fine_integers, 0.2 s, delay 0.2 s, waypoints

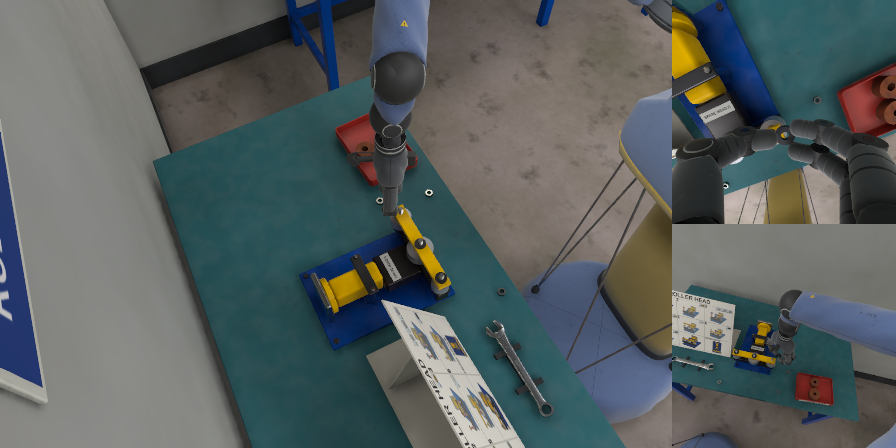R 641 -270 144, 0 0 -100, -40 -91 0, 12, tips 0 -19 158, 15 16 160, -15 16 160. Base. Camera 909 352 1182, -11 -50 -86, -93 35 -8
64097,-26961,14444,-30710,6479,7,1217,0,-1884,15805,1517,1599,16032,-1517,1568,15977,0,0,0

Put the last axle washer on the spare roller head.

61341,-24787,13864,-31362,-826,135,0,0,-1589,15627,1517,1309,15853,-1517,1250,15833,-4,-4,-8
